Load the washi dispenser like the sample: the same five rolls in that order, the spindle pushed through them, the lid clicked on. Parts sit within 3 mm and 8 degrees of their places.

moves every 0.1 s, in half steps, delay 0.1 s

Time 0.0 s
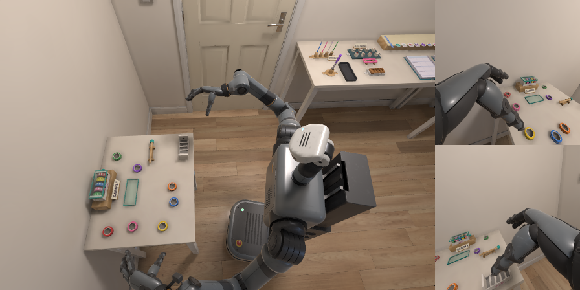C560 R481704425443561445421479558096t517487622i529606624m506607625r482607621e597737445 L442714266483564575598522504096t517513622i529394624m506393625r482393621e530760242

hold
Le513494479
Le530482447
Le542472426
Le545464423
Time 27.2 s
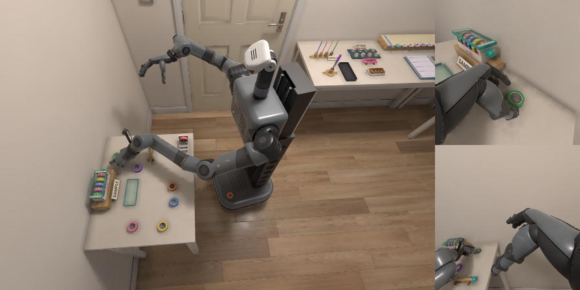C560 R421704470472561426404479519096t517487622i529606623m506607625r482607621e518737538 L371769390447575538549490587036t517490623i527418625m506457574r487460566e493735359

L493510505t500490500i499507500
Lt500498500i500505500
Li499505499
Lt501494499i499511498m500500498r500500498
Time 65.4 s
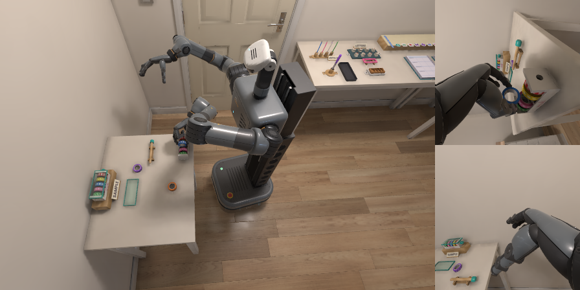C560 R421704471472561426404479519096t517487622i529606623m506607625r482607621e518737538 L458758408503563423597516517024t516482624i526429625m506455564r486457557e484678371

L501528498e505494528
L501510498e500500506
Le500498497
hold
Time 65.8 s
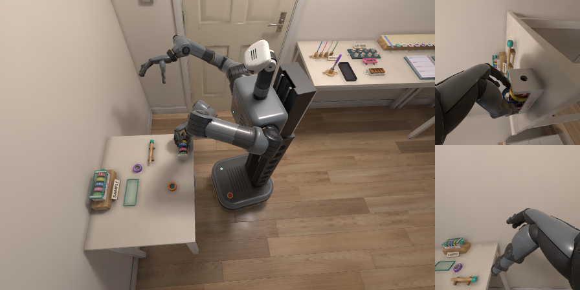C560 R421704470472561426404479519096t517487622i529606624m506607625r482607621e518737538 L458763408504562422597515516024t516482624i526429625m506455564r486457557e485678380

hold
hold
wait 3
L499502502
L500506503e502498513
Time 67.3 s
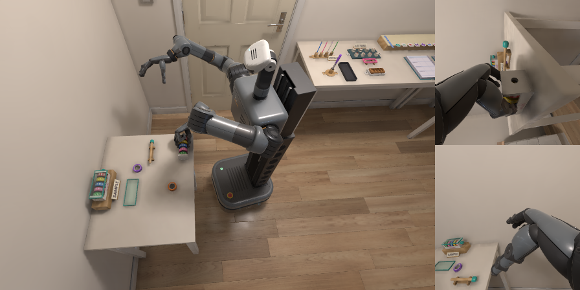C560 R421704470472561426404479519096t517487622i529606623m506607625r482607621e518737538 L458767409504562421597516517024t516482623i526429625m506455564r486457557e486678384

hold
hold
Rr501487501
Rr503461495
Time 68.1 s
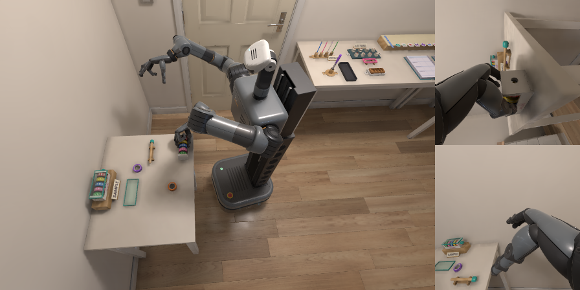C560 R421704470472561426404479519096t517487622i529606623m506607625r487540577e518737538 L458767409504562422597516517024t516482623i526429625m506455564r486457557e486678384

Rr500500490
Rt500501500i500499500m500499500r500500497 Lt502486498i499514497
R498510490500498497500t500506502i499494501m500493500r500500499 Lt501494499i499506499
R494524476498496496500t500512502i499489501m500488500 Lt500501500i500499500
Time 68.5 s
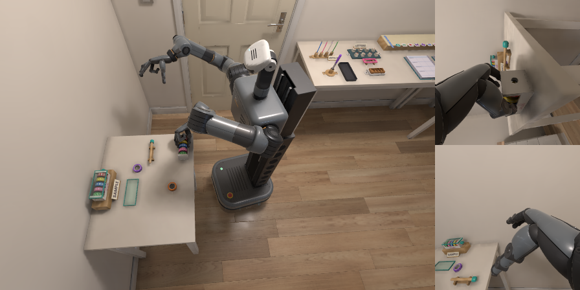C560 R421704470473561426404480519096t517487622i529605624m506606625r487540567e518737538 L458767409504562422597516517024t516482623i526429625m506455564r486457557e486678384

R490546457498494493500t500514502i499486501m500488500
R484568436498490487500t500511500i499488500m500488500 Lt500502500i500498500
R481584421496488483500t500509499i499488500m500488500 Lt500502500i500498500
R479592411496488483500t500508499i499489500m500488500 Lt500501500i500499500
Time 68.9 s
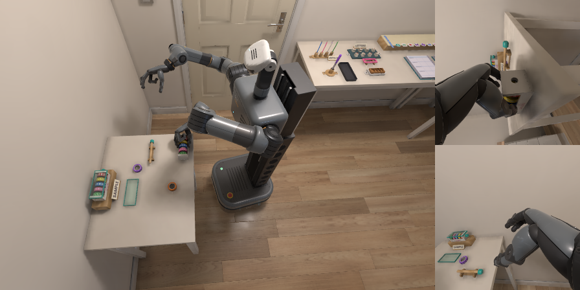C560 R418719457484561423401489512068t517504624i527588625m506589625r487540567e513738537 L458767409504562422597516517027t515485623i526426625m506455564r486457557e486678384

R479596408496488483500t500512500i499488500m500488500e455524472 Lt501506500i501493500m500501503r500501502
R479598408494486482500t500503500i500499500m500499500e452532461 L500496500t501507500i501492500m500500506r500502506
R479600408494486482500t500512499i500496499m500496499r500500498e452536454 L501482498504500501500t501505500m500500506r500503507
R479600411496486483500t500501500i500497500m500497500r500501500e455536448 L500464497510500501500t501499500i500499500m500500506r500502506
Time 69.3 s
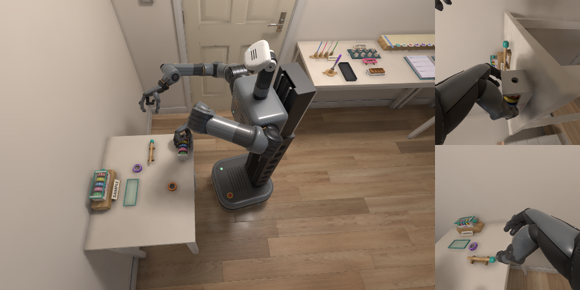C560 R415737440498560420400501503052t517512624i527580625m506581625r487540567e506742532 L458767409504562422597516517036t516490624i527419625m506456568r487459560e486678384

R484604423497488485500t500504500m500495500r500500501e468538449 L499452489524500502500t500503500i500496500m500500505r500500504
R488602443497490485500t500504500r500500501e482536453 L501448477543500502500t500507500i500493500m500500504r500500503e521422418
R493586465498494490500t501518497i499492499m500493498r500500498 L503456469553500503500t500507500m500500503e532420398
R497562482498496493500t500501500i500500499m500499500r500500499 L506470466557500504500e536446378
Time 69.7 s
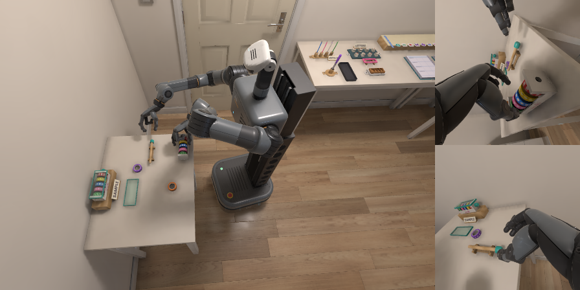C560 R412758425512558419401512495041t517518623i526575625m506577624r487540567e499749521 L458757406502579438597513520043t516494624i527414625m506456574r487460566e488667372

R500536494i500502500 L506488463557502504500i500498500e536476365
R498514499r500500501 L503496460557502504500
L503502460557500504500
L505506460557500504500
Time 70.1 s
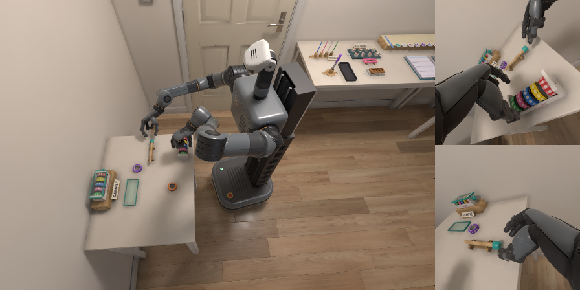C560 R412765424514557419401514493041t517518623i526576625m506576624r487540566e499752518 L458755400499597476597507523047t517497623i527411625m506456575r487460566e497660345

L505508467549500505500e568482424
L501506480536502504500e558404521
L499502486527500502500e548386564
L499502483526498501500e538438530
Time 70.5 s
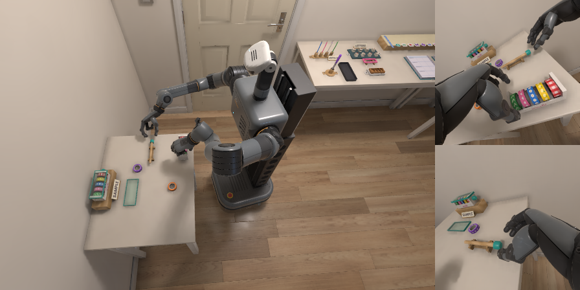C560 R412765424514557419401514493041t517518623i526576625m506576624r487540566e499752518 L459757395496600509597502523047t517497623i527411625m506456575r487460566e510654331

L503508479528500501500
L502520470541502501500e540582379
L503530466548502502500e554624360
L502532473541500504500e557620388
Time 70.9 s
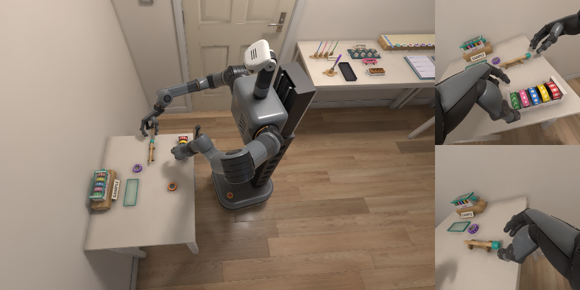C560 R412765424514557419401514494041t517518623i526576625m506576624r487540566e499752518 L459759392496594534597496522047t517497623i527411625m506456575r487460566e517654323

L502528486527500502500e541592430
L501516496513498500500e521550466
L498506499504498501500e506516490
L498500499502500501500
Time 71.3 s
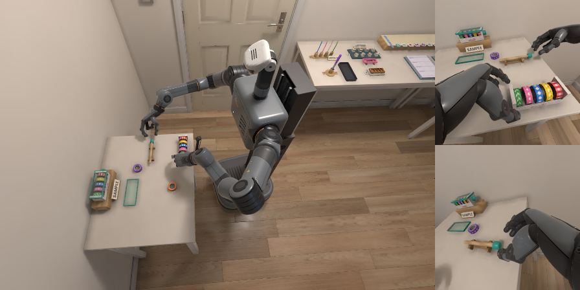C560 R412764424514557419401514493041t517518623i526576625m506576624r487540566e499752518 L460763389494587549597494522047t517497623i527411625m506456575r487460566e526672306

hold
hold
hold
hold
R502504491t500504500i500496500m500497500 L499508507
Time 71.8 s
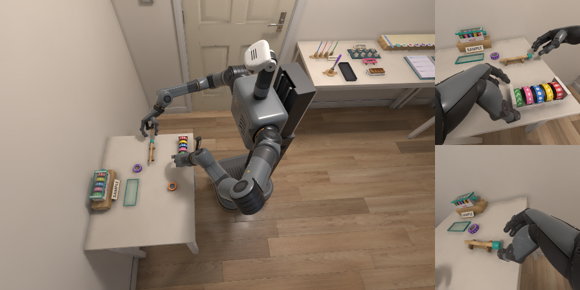C560 R412765424514557419401514493041t517518623i526576625m506576624r487540566e499752518 L460763389494587550597494522047t517497623i527411625m506456575r487460566e527673306

R504510480t500508499m500497499 L498518514e482522500
R506516468500498500500t500502500i500498500m500498500 L497526519500502500500e479534497
R507518464t500504500i500498500m500498500 L499530520t500498500i500502500e477542499
R505516470t501513498i499493499m500493499r500500498 L500526518t500492500i499507500e482540500
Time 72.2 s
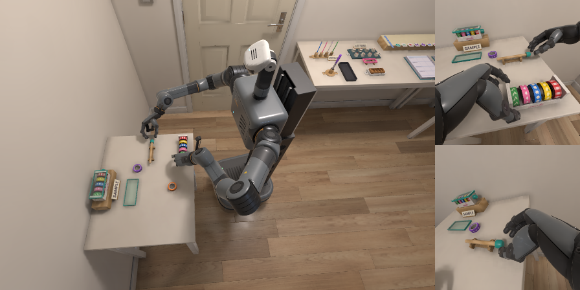C560 R413767419514557419401514493034t517522623i526573625m506573624r487540566e498754515 L459767392495587550598494521047t517497623i527411625m506456575r487460566e522679306

R505514478t500503500i500495500m500496500r500500501 L498520514t500488500i499511500e486534501
R503508490t500502500i500496500m500496500r500500501 L499512507t500489500i499511500
R501502496t499495501i500497500m500497501r500500501 Lt500490500i499511500
Ri500496500m500496501 Lt500497500i499505500
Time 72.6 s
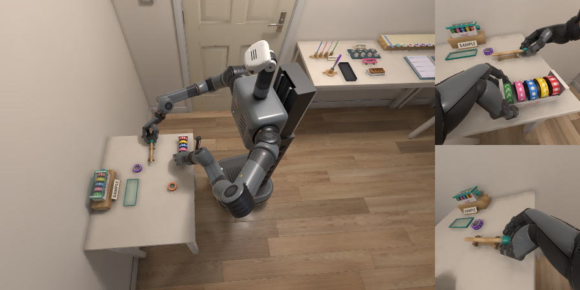C560 R413769416514557419401514493023t517528623i525568624m506568624r487540567e498755514 L459771394495587550598494521032t517487624i526421625m506456575r487460566e520683306

Ri500496500m500496500 Li500506499
Ri500496500m500495500 Lt502484498i499518496m500500497r500499498
Rt500499500i500496500m500495500 L502500501t503471494i498530491r500500497
Ri500496500m500495500 Lt503468492i497531490m500500497
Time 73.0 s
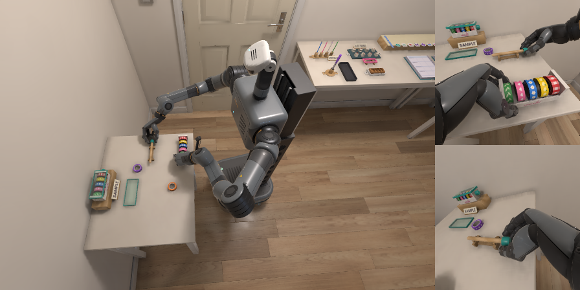C560 R413770415514557419401514493021t517524623i525563624m506563625r487540567e498755514 L459771394494587550598494521029t516486624i526424625m506456573r487460565e520683306

Ri500500501m500495500 Lt503465490i497534488m500500497r500500497
Ri500501500m500495500 Lt504466491m500500497r500500497
Rt500504499i500498499m500499499 Li497535488m500500497
Rt502516496i499491497m500494496r500500498 Lm500500497r500500497
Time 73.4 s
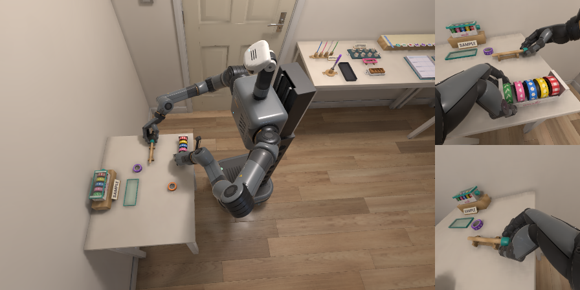C560 R413770416514557419401514493020t516524623i525562625m506559625r487540567e498755514 L459771395494587550598494521027t515484623i526424625m506456570r487460562e520683306

Rt503527491i499485495m500488493r500500497
Rt503528490i499484494m500487493 Lm500500497r500499497
Rt503526491m500488494r500500497
R500496500t503527491m500488494r500500497 Lt506467491m500500497r500499498
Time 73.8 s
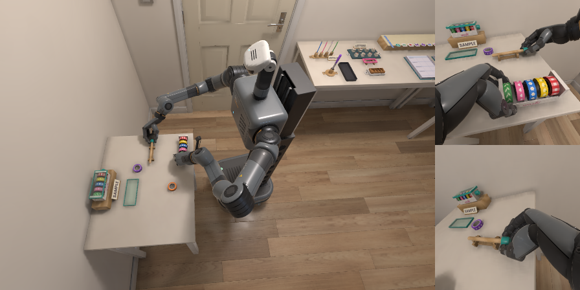C560 R413770415514557419401514493013t517528622i525560624m506557624r487540564e498755514 L459771395495587550598494521027t515484623i526424625m506456567r487460559e520683306

R500484500497500500500t503527490i499484494 L502502501
R502470504496500502500t503528490m500487494r500500497 L500506503e498516499
R508460512494502500500t504528489i499483493 L500508503m500499499r500499499e500522497
R515458526493502499500t504529489m500486493r500500497 L502510501e501520496
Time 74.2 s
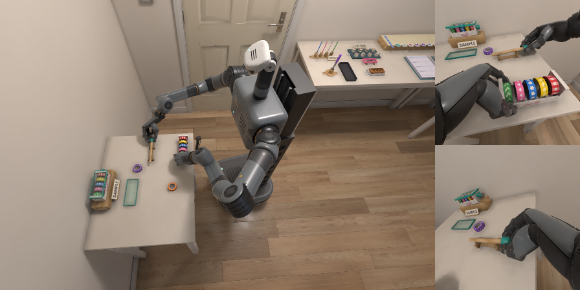C560 R413766416514556418401514492013t516529623i525560624m506557624r487541561e498755514 L459771395494586550598494521027t516484623i526424625m506456564r487459557e520684306

R531474550i499482493r500501497 L500512503e497518500
R545492570497500500500t504530488 L500514503
R553504582
R553506585497500500500r500501499
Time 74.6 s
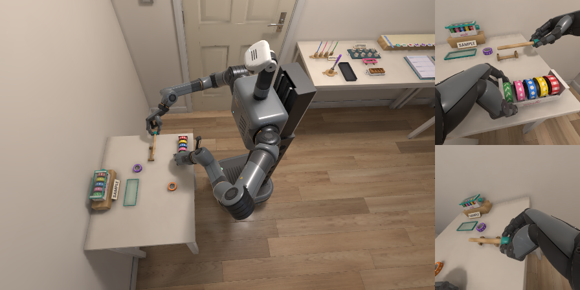C560 R420761425513553416401514493013t516529623i525560624m506557624r487541557e506753522 L459772395494586550598494521028t516484623i526424625m506455563r486458556e521686306

R553508585e594486535
R555508587498500499500e599488526
R555508587
R555508584498500499500
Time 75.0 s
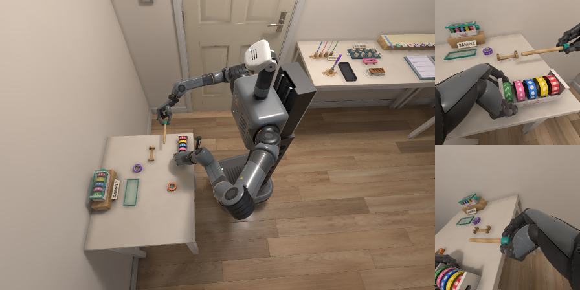C560 R433762446513552415401514493013t516529623i525560625m506557624r486542556e531748532 L459772395494586550598494521028t516484623i526424625m506455563r486458556e521686305

R555510574
R557514557
R556518532
R553520511
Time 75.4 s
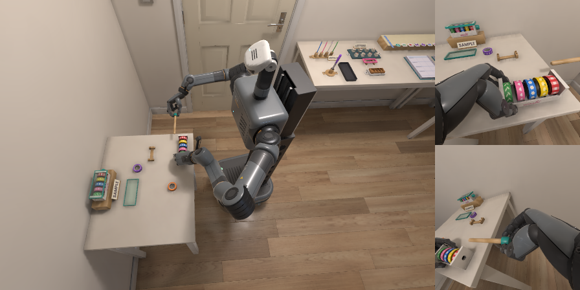C560 R444764459513551415401514493013t516529623i525560625m506557624r486542556e545746532 L459772395494586550598494521028t516484623i526424625m506455563r486458556e521686305

R545520499
R534516495
R518508497
hold
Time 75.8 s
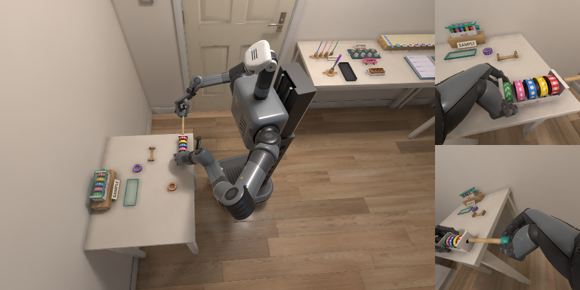C560 R454767460513551415401513493013t516529623i525560625m506557624r486542556e557745529 L459772395494586550598494521028t516484623i526424625m506455563r486458556e521686306

hold
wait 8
R497502500
hold
R497502500
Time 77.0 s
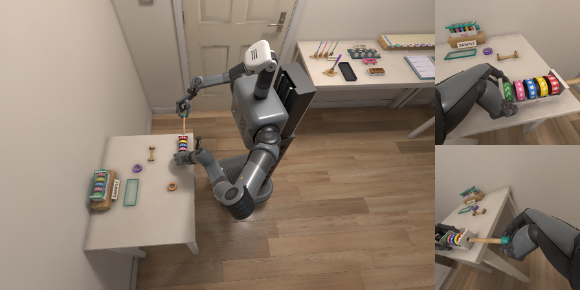C560 R455768460513551415401514493013t516529623i525560625m506557624r486542556e558744529 L459772395494586550598494521028t516484623i526424625m506455563r486458556e521686305

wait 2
R495504493
R492506485
R492504482503500500500
R496504483
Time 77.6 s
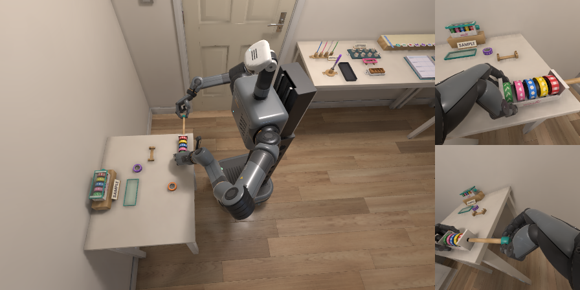C560 R454768458513551415401514493013t516529623i525560625m506557624r486542556e556745529 L459772395494586550598494521028t516484623i526424625m506455563r486458556e521686306

R499502483
R499500483t505530488m500487493r500501500
R500500482
R501500477
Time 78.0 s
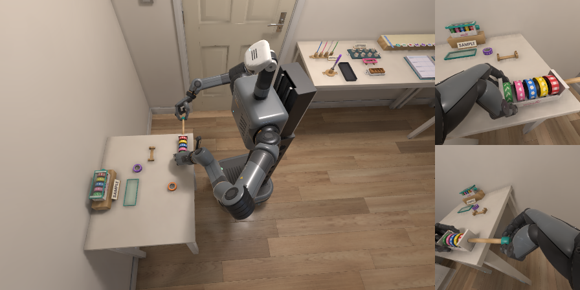C560 R454769455513552415401514493013t516529623i525560625m506557624r486542556e555745530 L459772395494586550598494521028t516484623i526424625m506455563r486458556e521686305

hold
hold
hold
R501502474
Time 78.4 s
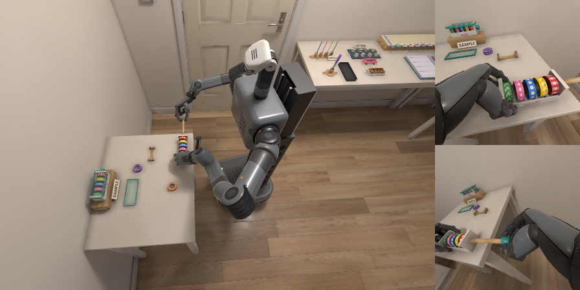C560 R454769454513552416401514494013t516529623i525560624m506557624r486543556e554745530 L459772395494586550598494521028t516484623i526424625m506455563r486458556e521686305

R501502462
R503500453
R503498450
R505498449
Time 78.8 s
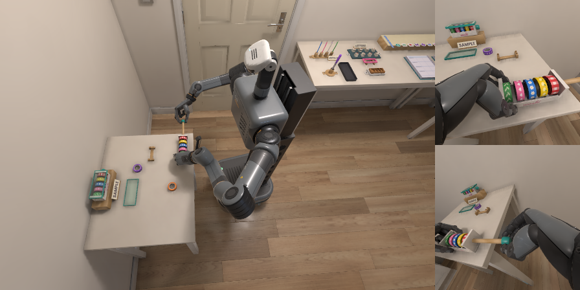C560 R454769449513552416401514494013t515529622i525560624m506557624r486543556e552746530 L459772395494586550598494521028t516484623i526424625m506455563r486458556e521686305

R503500450
R503500447
R503500447e482520487
R505500449t508530488i498482492m500487494e485522484
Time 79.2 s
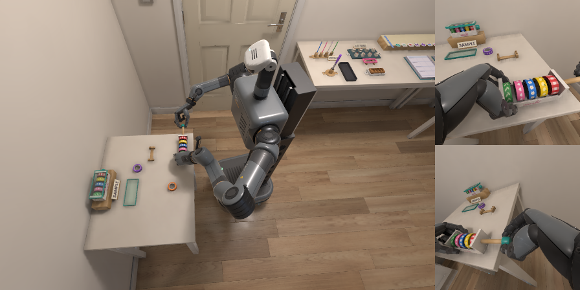C560 R455769440513552416401514494013t515529622i525560624m506557624r486543556e548748530 L459772395494586550598494521028t516484623i526424625m506455563r486458556e521686305

R503500450e482520487
R503500453497500500500
R502500457 L500514503498502499500
R500500469
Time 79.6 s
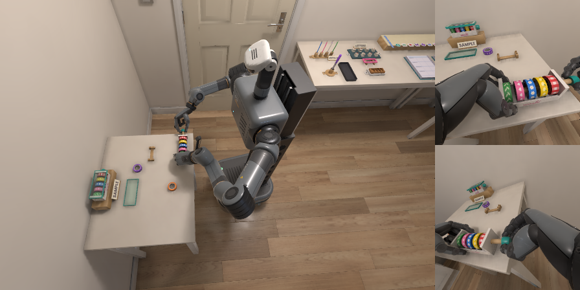C560 R456769431513551415401514493013t516529623i525560624m506557624r486543556e544752527 L459772395494586550598494521028t516484623i526424625m506455563r486458556e521686306

hold
R500500494
R499500502t505523493i499486495m500491496
Rt501508498i500495498m500497498
